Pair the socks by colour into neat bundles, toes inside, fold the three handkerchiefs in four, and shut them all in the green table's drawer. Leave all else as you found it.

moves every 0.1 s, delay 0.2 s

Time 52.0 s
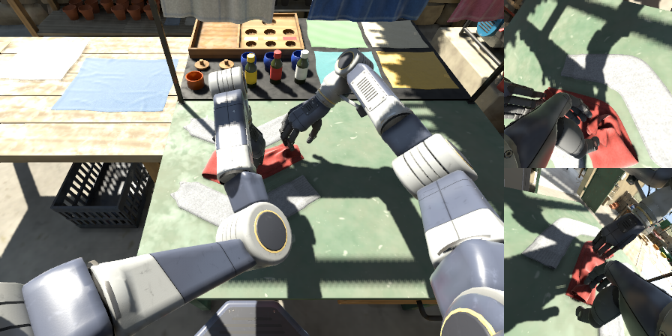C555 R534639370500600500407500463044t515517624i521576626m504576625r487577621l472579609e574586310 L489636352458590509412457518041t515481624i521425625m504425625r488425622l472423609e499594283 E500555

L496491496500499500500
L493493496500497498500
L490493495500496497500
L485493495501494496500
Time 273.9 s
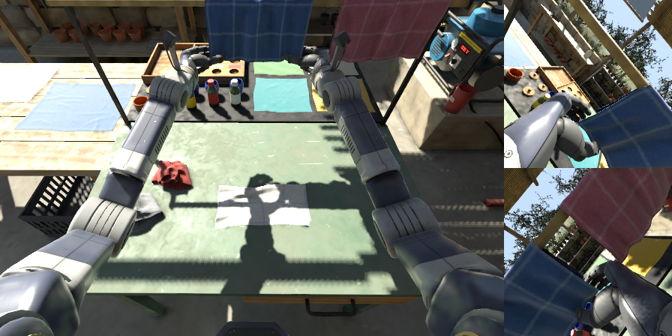C552 R529591423426512566567513573046t515517624i521577625m504577626r487578621l472579609e569607298 L472590423574512566567487427046t515484624i521423625m504423625r487422622l472420610e431607298 E500552

Rt500504500i500495500m500494500r500495500l500494500 Lt500497500i500504500m500505500r500506500l500504500
Rt500504500i500495500m500494500l500494500 Lt499497500i500504500m500505500r500506500l500504500
Rt500504500i500495500m500494500r500496500l500495500 Lt499497500i500504500m500505500r500506500l500504500
Rt500504500i500495500m500494500r500496500l500495500 Lt500497500i500504500m500505500r500506500l500505500
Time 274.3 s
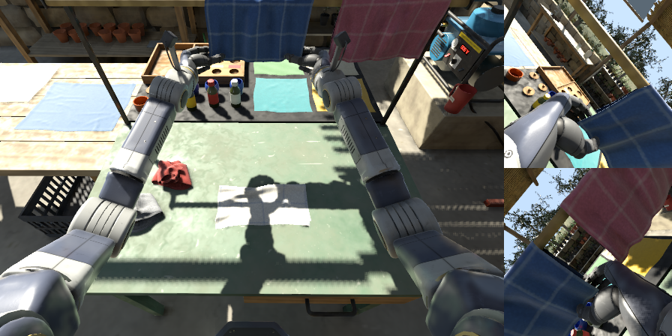C552 R529591423426512566567513573033t515523624i521571626m504569626r487571621l472571609e569607298 L472590423574512566567487427035t516479624i521428625m504429625r487429622l472425610e431607298 E500552

Rt500505500i500494500m500494500r500496500l500495500 Lt500497500i500503500m500505500r500506500l500505500
Rt500505500i500494500m500494500r500496500l500495500 Lt500497500i500503500m500505500r500506500l500505500
Rt500505500i500494500m500494500r500496500l501495500 Lt500496500i500503500m500505500r500506500l500505500
Rt500505500i500494500m500494500r500496500l501495500 Li500504500m500505500r500506500l500506500
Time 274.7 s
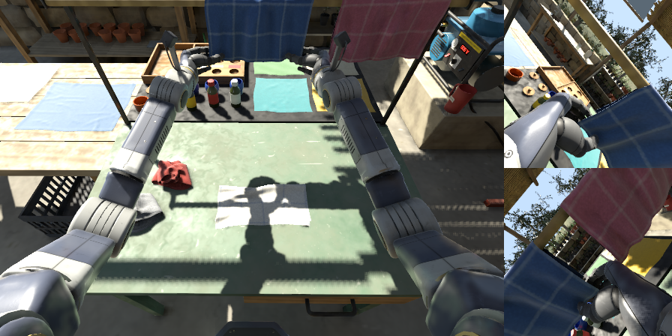C552 R529591423426512566567513573021t515527625i521564626m504562626r487567621l472565609e569607298 L472590423574512566567487427027t515476624i521433625m504435625r487436622l472431610e431607298 E500552

Rt500505500i500494500m500494499r500496500l500495500 Lt500496500m500505500r500506500l500506500
Rt500505500i500494500m500494499r500496500l500496500 Lt500496500i500504500m500505500r500506500l501506500
Rt500505500i500494500m500495500r500496500l500496500 Lt500496500i500504500m500505500r500506499l501506500
Rt500505500i500494500m500496500r500495500l500495500 Lt500496500m500505500l500506500
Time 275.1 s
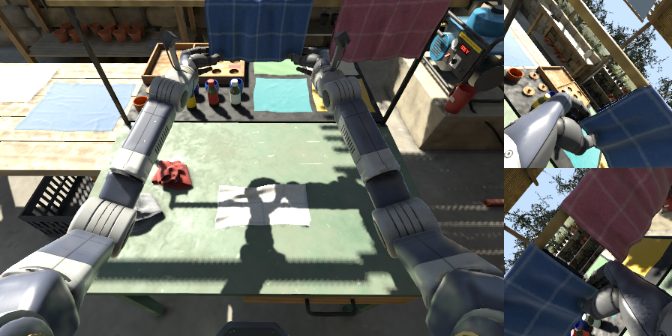C552 R529591423426512566567513573008t515533625i521557626m504555626r487562621l472559609e569607298 L472590423574512566567487427018t515472624i521437625m504441625r487444622l472438610e431607298 E500552

Rt500505500i500493499m500495500r500495500l500495500 Lt500496500i500504500m500505500l500506500
Rt500505500i500493499m500495500r500495500l500495500 Lt500496500i500504500m500505500r500501500
Rt500506500r500495500l500495500 Lt500496500i500504500m500505500r500503500l500505500
Rt500507499i500498499m500499499r500494500 Lt500496500i500504500m500505500r500504500l500505499
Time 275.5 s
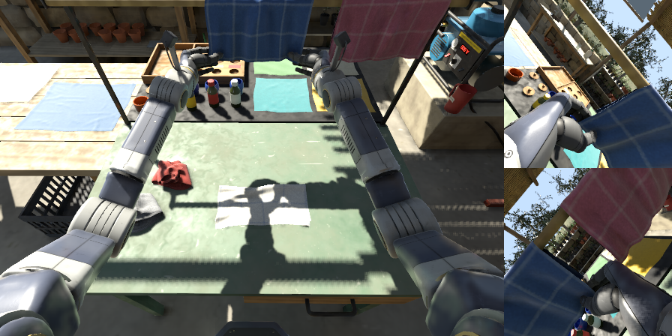C552 R529591423426512566567513573000t515537625i521551626m504549626r487556621l472553609e569607298 L472590423574512566567487427008t515467624i521441625m504447625r487449621l472445610e431607298 E500552

Rt502517494i499491497m500495497r500493500 Lt500495500i500504500m500504500r500504500
Rt504529487i498484494m501491495 Lt500495500i500504500
Rt505537480i497478490m501489494 Lt500495500i500505500
Lt500494500i500505500
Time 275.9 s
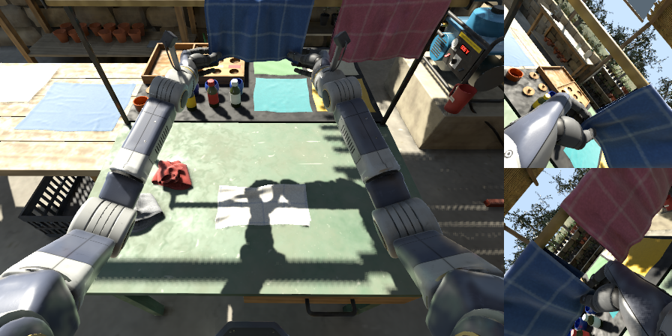C552 R529591423426512566567513573000t515540625i521551626m504548626r487549622l472549609e569607298 L472590423574512566567487427000t515463624i521446625m504452626r487452621l472451609e431607298 E500552

Rm500489494 Lt499493500i500505499
Rm498489494 Li500506498
R499499499 Lt501484494i499509497m500506497
Lt503471486i498516493m501510494
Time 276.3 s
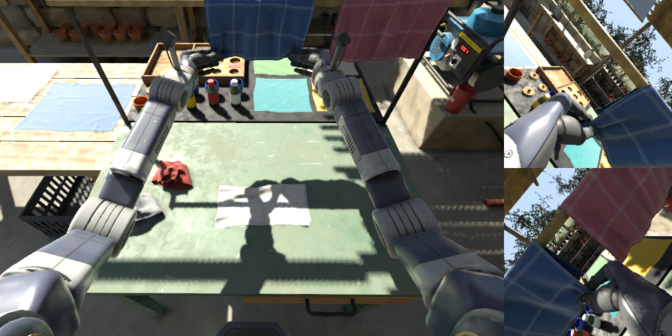C552 R529591423426512566567513573000t516541625i522550626m507548626r487547621l472549609e569607298 L472590423574512566567487427000t515461626i521448626m504451627r487453621l472451609e431607298 E500552

Rt505534482 Lt505459479i497523489m501512492
hold
hold
Li498523489
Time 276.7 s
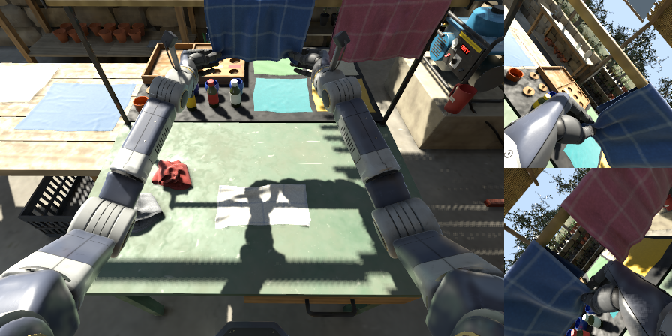C552 R529591423426512566567513573000t515543624i522550625m502546625r487547621l472549609e569607298 L472590423574512566567487427000t514460625i519449626m505452626r487453621l472451609e431607298 E500552

R500499499
hold
hold
Lm498513493
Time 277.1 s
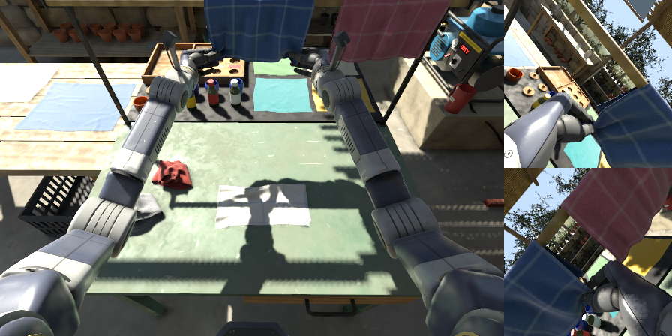C552 R529591423426512566567513573000t515544624i522550626m502547625r487547621l472549609e569607298 L472590423574512566567487427000t515458625i522448626m507450627r487453621l472451609e431607298 E500552

hold
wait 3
R500499493498500500500 L500499493498500500500
R500499486496500500500 L500499486496500500500
R500499482495500500500 L499499482495500500500
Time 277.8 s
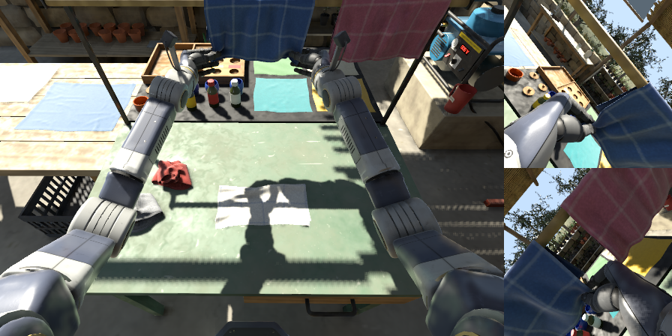C552 R529591423426512566567513573000t515544624i522550626m502547625r487547621l472549609e569607298 L472590423574512566567487427000t516458625i522448626m507450627r487453621l472451609e431607298 E500552

R499499480495500500500 L499500481494500500500
R499499479494500500500e506504494 L499500479493501500500
R499500478493500500500 L500500477493501500500
R499499476492500500500 L500500476493500500500
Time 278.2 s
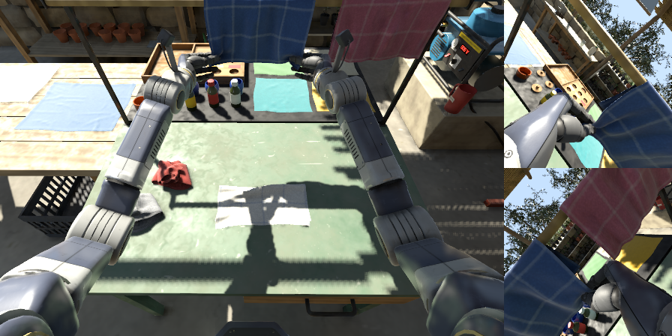C552 R528591415426517565567519572000t515544624i522550626m502546625r487547621l472549609e571610294 L472590415574518565567481428000t516458625i522448626m507450627r487453621l472451609e429611295 E500552

R499499474492500500500 L499500475492500500500e494503494
R499499472492499500500 L499499473491500500500
R498499471491499500500 L499499472491500500500
R498500471490500500500 L499500471490501500500
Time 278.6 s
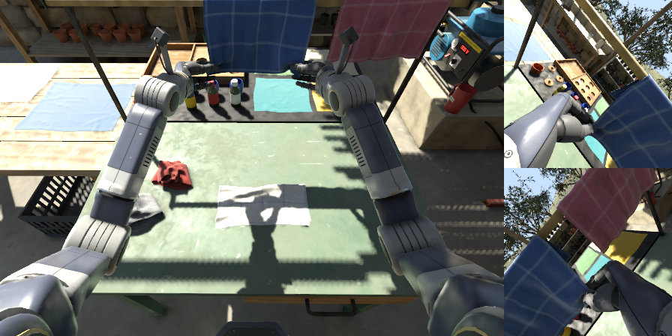C552 R528591405426525563568527568000t515544624i522550626m502546625r487547621l472549609e572613291 L472591404574525562567472431000t516458625i522448626m507450627r487453621l472451609e427613291 E500552

R498500470490500500500e505500498 L498500470490501500500
R498499469489499500500i496478489 L498500469489500500500
R498499469489499500500 L498499469489500500500
R498499469489500500500 L498499469489501500500e494498500
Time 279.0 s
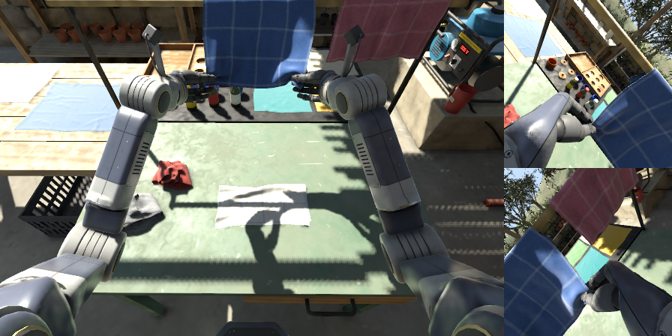C552 R528592393426532559568536564000t515544624i522551626m502546625r487547621l472549609e573614289 L471591393574533558567463435000t516458625i522448626m507450627r487453621l472451609e426614289 E500552

R497500468489500500500 L498500468490501500500e494498499
R497500468491499500500 L498501468491500500500e496501497
R497501468493499500500 L498501468493500500500
R497501468494500500500 L498501468494501500500
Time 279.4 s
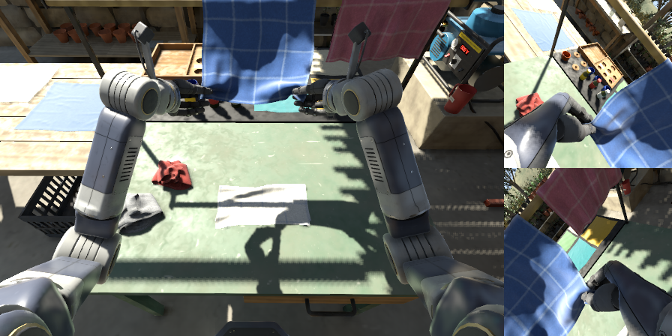C552 R527592378426543552567547557000t515545624i522552626m502546625r487547621l472549609e574615288 L470592377574542552567453443000t516458625i522448626m507450627r487453621l472451609e424615288 E500552

R497502468494500500500 L498501469495501501500
R497502469495499500500 L498502469495500501500
R497502469496499500500e501504494 L498502470495500500500
R497503470496500500500e501504494 L498503471496501500500
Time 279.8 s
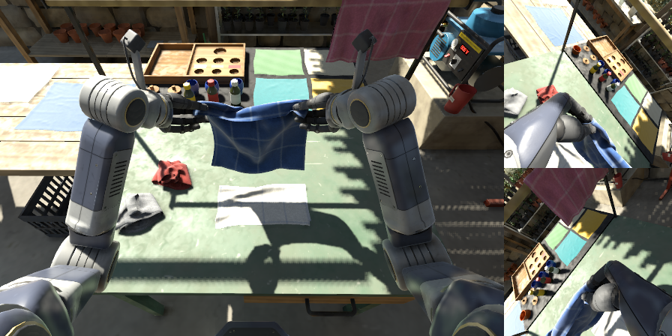C552 R526593364426547548567552552000t515545624i522552626m502546625r487547621l472549609e573617286 L469593364574547548567448447000t516458625i522448626m507450627r487453621l472451609e424618284 E500552

R497503472496500500500e499504494 L498503472496501500500
R497503473496500500500e498504493 L498503473497500500500
R498503474497499500500e498505493 L498503474498500500500
R498503475498499500500e498506493 L498503476498500500500
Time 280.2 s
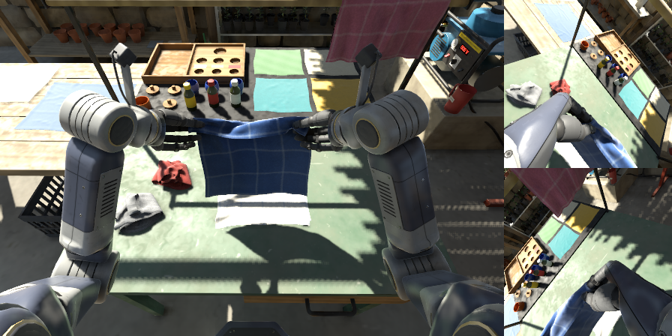C552 R524594351426550546567555549000t515546624i522552626m502546625r487547621l472549609e573619282 L468595351574550545567445450000t516457625i522448626m507450627r487453621l472451609e424621280 E500552

R498503477498500500500e498505493 L498502478498500500500
R498503479 L498502479
R498503481 L498503481499500500500
R498502483 L498503483
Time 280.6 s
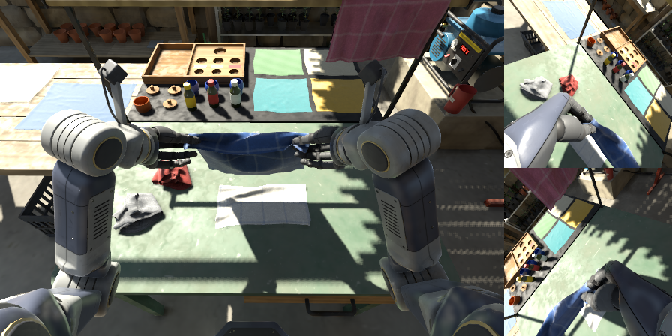C552 R523596341426551544567557548000t515546624i522552626m502546625r487547621l472549609e572622279 L467596341574551544567444452000t516457625i522448626m507450627r487453621l472451609e425624275 E500552

R499502486 L499502486
R499501492 L500500491
hold
R500499499
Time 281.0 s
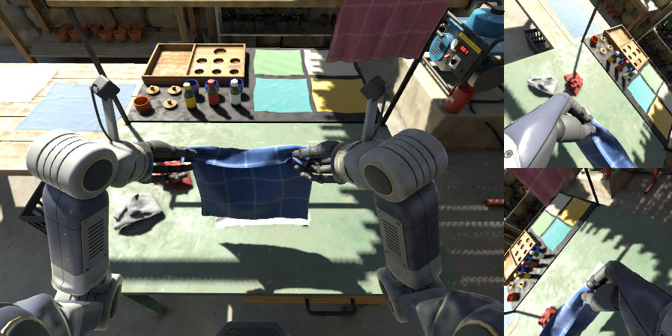C552 R523597334426551544567557548000t515546624i522552626m502546625r487547621l472549609e571624276 L466597334574551543567443452000t516457625i522448626m507450627r487453621l472451609e426626272 E500552

L500500500
hold
hold
hold
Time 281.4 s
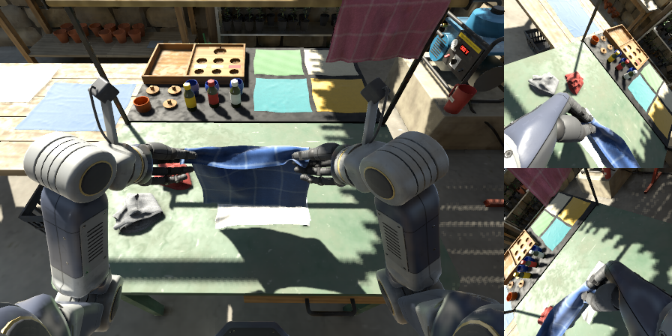C552 R523597334426551544567557548000t515546624i522552626m502546625r487547621l472549609e571624276 L466597334574551543567443452000t516457625i522448626m507450627r487453621l472451609e426625272 E500552

R500500499
hold
hold
hold
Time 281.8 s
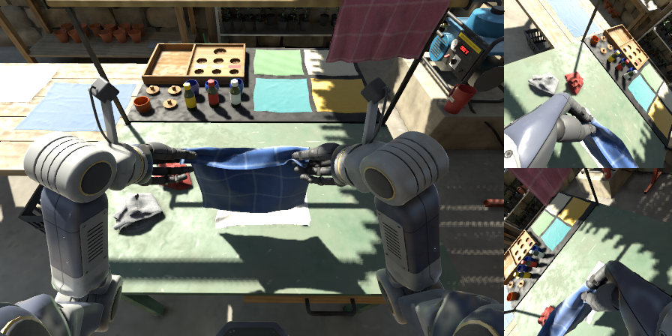C552 R523597334426551544567557548000t515546624i522552626m502546625r487547621l472549609e571624276 L466597334574551543567443452000t516457625i522448626m507450627r487453621l472451609e426626272 E500552

hold
hold
hold
hold
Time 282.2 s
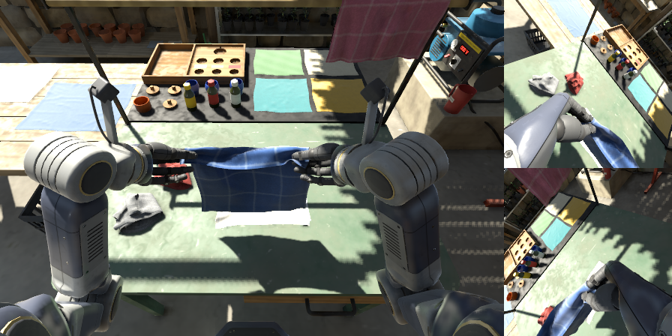C552 R523597334426551544567557548000t515546624i522552626m502546625r487547621l472549609e571624276 L466597334574551543567443452000t516457625i522448626m507450627r487453621l472451609e426626272 E500552

hold
hold
hold
hold
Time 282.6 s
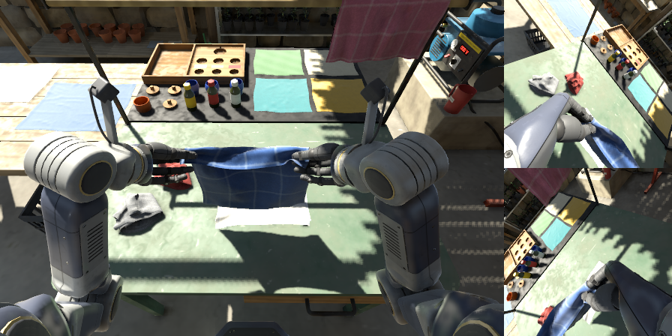C552 R523597334426551544567557548000t515546624i522552626m502546625r487547621l472549609e571624276 L466597334574551543567443452000t516457625i522448626m507450627r487453621l472451609e426626272 E500552

hold
hold
hold
hold
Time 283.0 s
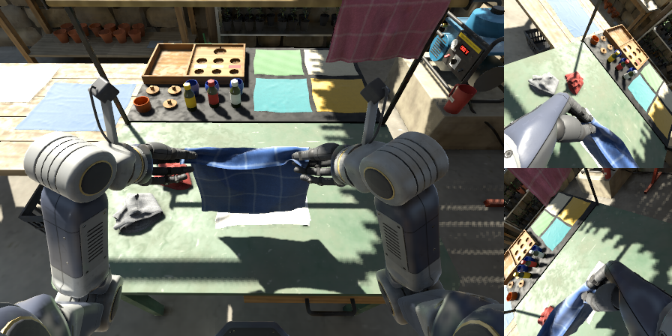C552 R523597334426551544567557548000t515546624i522552626m502546625r487547621l472549609e571624276 L466597334574551543567443452000t516457625i522448626m507450627r487453621l472451609e426626272 E500552

hold
hold
hold
hold
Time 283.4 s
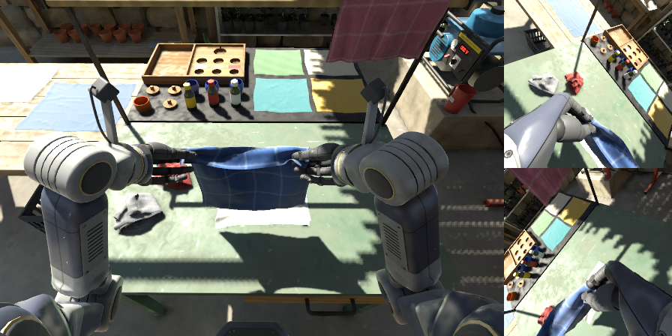C552 R523597334426551544567557548000t515546624i522552626m502546625r487547621l472549609e571624276 L466597334574551543567443452000t516457625i522448626m507450627r487453621l472451609e426626272 E500552

hold
hold
hold
hold
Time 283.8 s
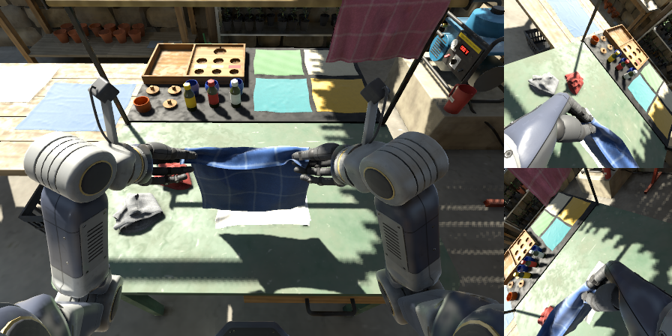C552 R523597334426551544567557548000t515546624i522552626m502546625r487547621l472549609e571624276 L466597334574551543567443452000t516457625i522448626m507450627r487453621l472451609e426626272 E500552

hold
B494500500
B482501499
R500498496500500500500 B467502499
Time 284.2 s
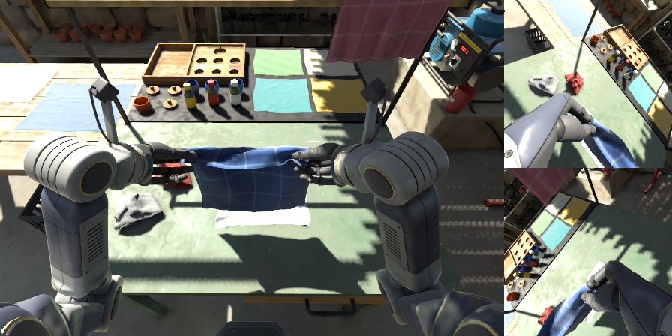C552 R523598334426551543567557548000t515546624i522552626m502546625r487547621l472549609e571624275 L466597334574551543567443452000t516457625i522448626m507450627r487453621l472451609e426625271 E500552

B455503499
L499497492500500500500 B446503499
Le496498502 B442504499
B443504499
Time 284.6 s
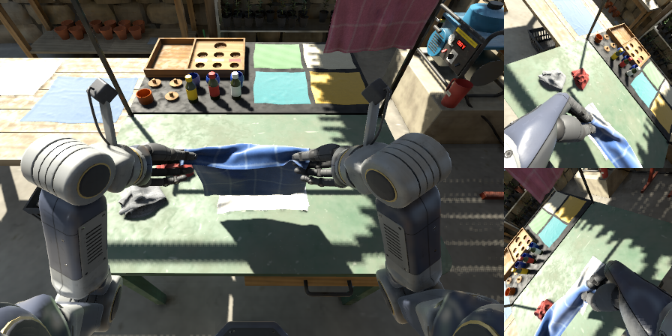C552 R523597333426551543567557548000t515546624i522552626m502546625r487547621l472549609e571624275 L466597333574551543567443452000t516457625i522448626m507450627r487453621l472451609e426625271 E500552

B449503499
B458502499
L501501503 B469502499
R501501502 B483501499
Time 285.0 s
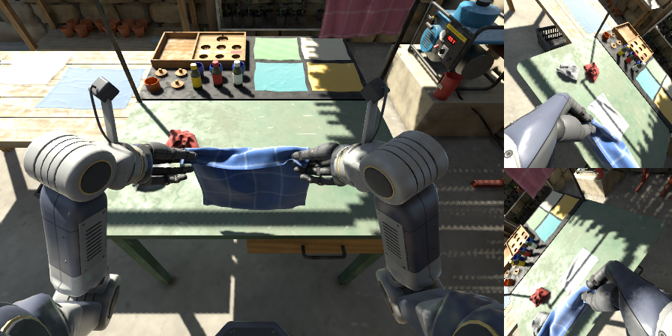C552 R523597335426551544567557548000t515546624i522552626m502546625r487547621l472549609e571624280 L466597335574551543567443452000t516457625i522448626m507450627r487453621l472451609e425625276 E500552

hold
hold
hold
hold
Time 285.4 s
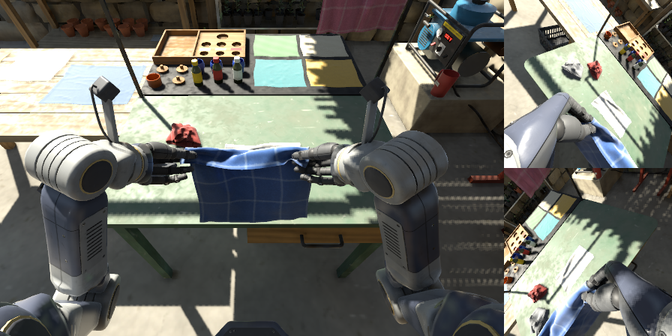C552 R523597335426551544567557548000t515546624i522552626m502546625r487547621l472549609e571624277 L466597335574551543567443452000t516457625i522448626m507450627r487453621l472451609e425625273 E500552

hold
hold
hold
hold
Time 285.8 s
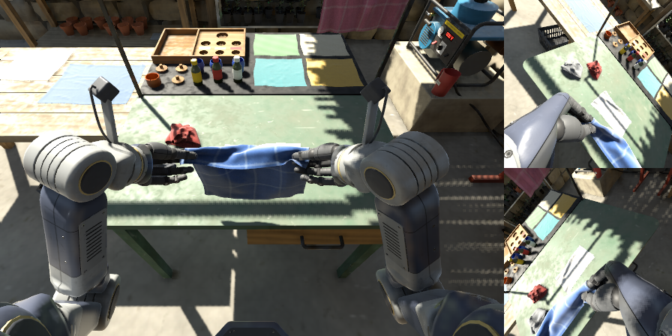C552 R523597334426551544567557548000t515546624i522552626m502546625r487547621l472549609e571624276 L466597334574551543567443452000t516457625i522448626m507450627r487453621l472451609e425625272 E500552

hold
hold
hold
hold
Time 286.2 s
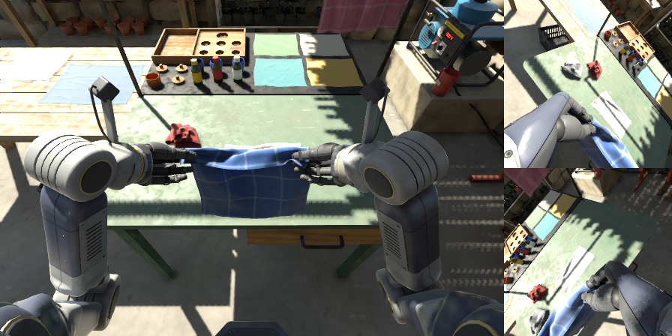C552 R523597334426551543567557548000t515546624i522552626m502546625r487547621l472549609e571624276 L466597334574551543567443452000t516457625i522448626m507450627r487453621l472451609e425625272 E500552

hold
hold
hold
hold
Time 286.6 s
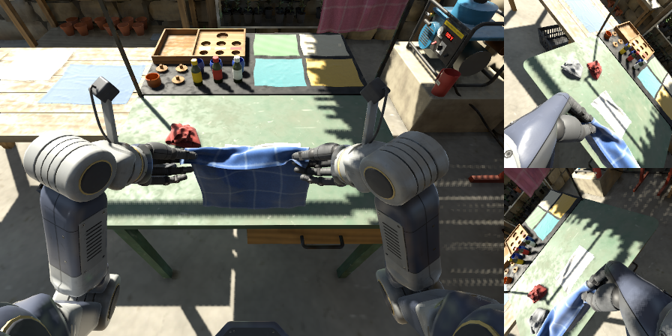C552 R523597334426551543567557548000t515546624i522552626m502546625r487547621l472549609e571624276 L466597334574551543567443452000t516457625i522448626m507450627r487453621l472451609e425625272 E500552

hold
hold
hold
hold
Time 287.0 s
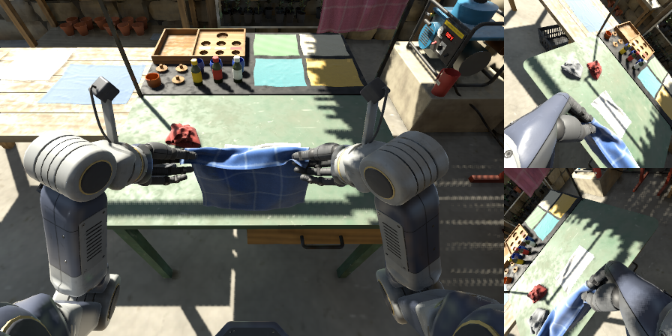C552 R523597334426551543567557548000t515546624i522552626m502546625r487547621l472549609e571624276 L466597334574551543567443452000t516457625i522448626m507450627r487453621l472451609e425625272 E500552

hold
hold
hold
hold
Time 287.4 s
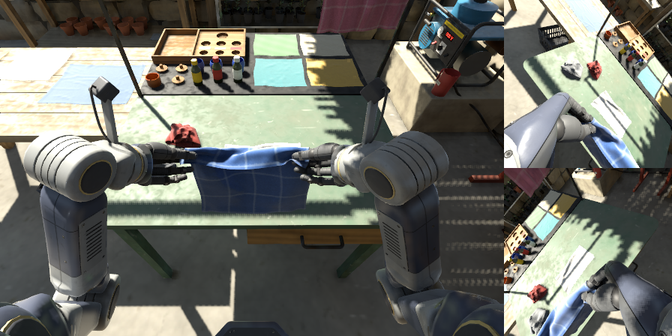C552 R523597334426551543567557548000t515546624i522552626m502546625r487547621l472549609e571624276 L466597334574551543567443452000t516457625i522448626m507450627r487453621l472451609e425625272 E500552

hold
hold
hold
hold
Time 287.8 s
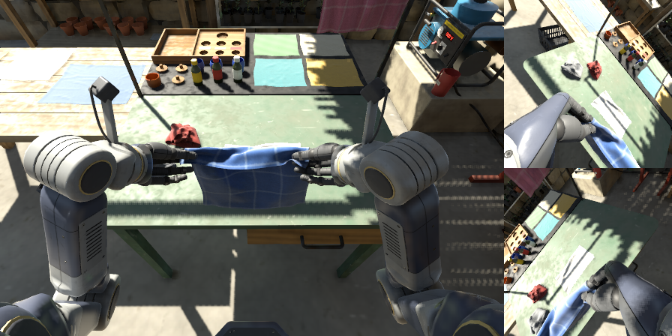C552 R523597334426551543567557548000t515546624i522552626m502546625r487547621l472549609e571624276 L466597334574551543567443452000t516457625i522448626m507450627r487453621l472451609e425625272 E500552

hold
hold
hold
hold
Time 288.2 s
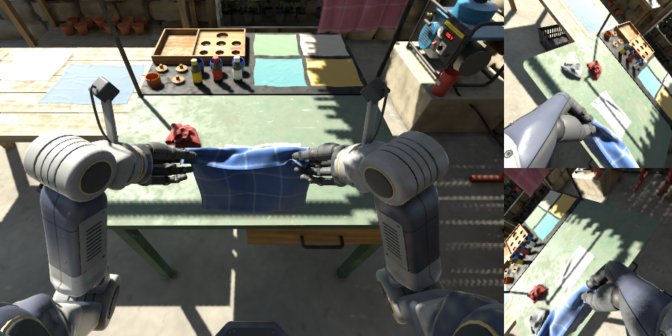C552 R523597334426551543567557548000t515546624i522552626m502546625r487547621l472549609e571624276 L466597334574551543567443452000t516457625i522448626m507450627r487453621l472451609e425625272 E500552

hold
hold
hold
hold
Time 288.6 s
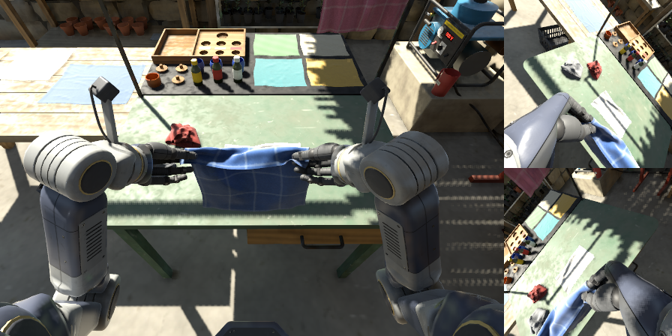C552 R523597334426551543567557548000t515546624i522552626m502546625r487547621l472549609e571624276 L466597334574551543567443452000t516457625i522448626m507450627r487453621l472451609e425625272 E500552

hold
hold
hold
hold
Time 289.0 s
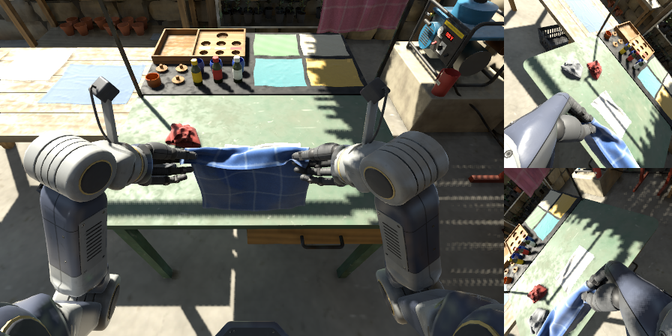C552 R523597334426551543567557548000t515546624i522552626m502546625r487547621l472549609e571624276 L466597334574551543567443452000t516457625i522448626m507450627r487453621l472451609e425625272 E500552

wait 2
R499503500 L499503500
R498507502 L498507501
R498510503 L498510502
R499511503 L498511502
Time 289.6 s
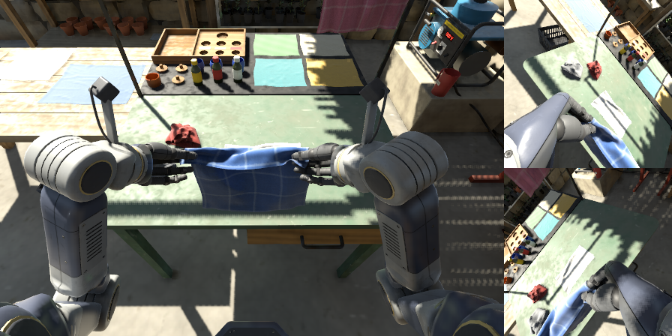C552 R522599334426551543567557548000t515546624i522552626m502546625r487547621l472549609e570625274 L466598334574551543567443452000t516457625i522448626m507450627r487453621l472451609e426626270 E500552

R499513503499499500500 L498513503
R498514503 L498514503499499500500
R498515503499500500500 L499515503
R498516503 L498516503499500500500
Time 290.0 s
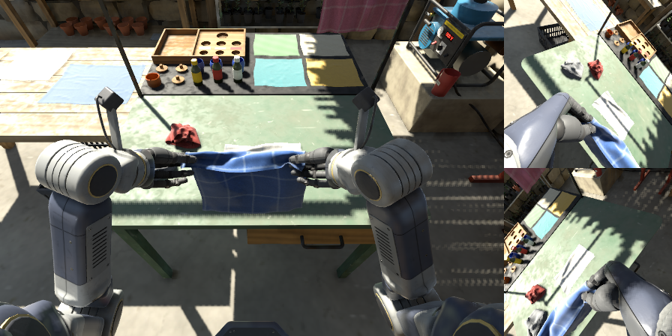C552 R522603336426551542567557548000t515546624i522552626m502546625r487547621l472549609e569627270 L465603336574551543567443452000t516457625i522448626m507450627r487453621l472451609e428628265 E500552

R499517503498500500500 L498517502498500500500
R500517502497500500500 L499518502498499500500
R500519502497500500500 L500519502497500500500
R500520501496500500500 L500520501495500500500
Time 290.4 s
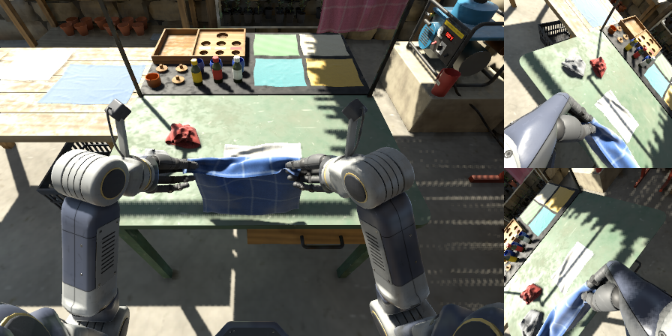C552 R521611338425552541567558547000t515546624i522552626m502546625r487547621l472549609e567630264 L464611338574552542567442454000t516457625i522448626m507450627r487453621l472451609e431631259 E500552

R500519502495500500500 L500518502495500500500
R501517505494500500500 L501516505495500500500
R502514511495500500500 L501514511495500500500
R502511516495500500500e510494515 L502512516495500500500
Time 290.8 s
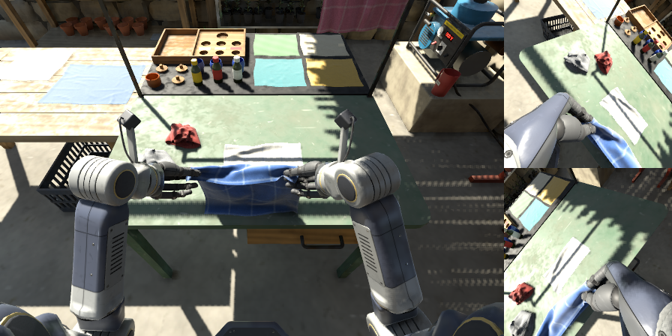C552 R521619339425555538566561543000t515546623i522552626m502546625r487547621l472549609e564631259 L464619339574555538567439458000t516457625i522448626m507450627r487453621l472451609e434632255 E500552

R503511519495501500500e511493518 L503511519495499501500
R504511520496501500500 L503511520496499501500
R503511518496500500500 L503512518496500500500e490494517
R503512516495500499500 L503513515495500499500
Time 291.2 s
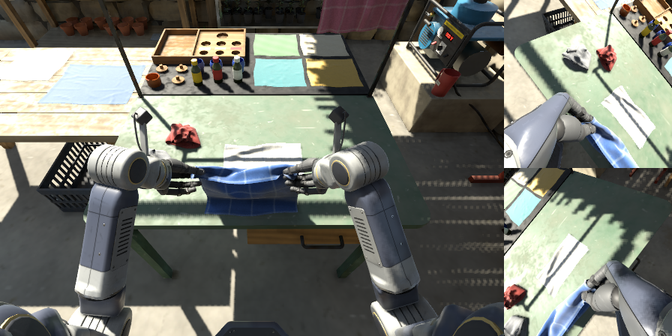C552 R522626347425558533567565537000t515546623i522552626m502546625r487547621l472549609e568629266 L465626347574558534567436463000t516457625i522448626m507450627r487453621l472451609e430630262 E500552

R503514514495500500500 L503513514495500500500
R503514513496500500500 L503513514496500500500
R503514512496500500500 L502514512495500500500
R503514511495500500500 L502514510495500500500
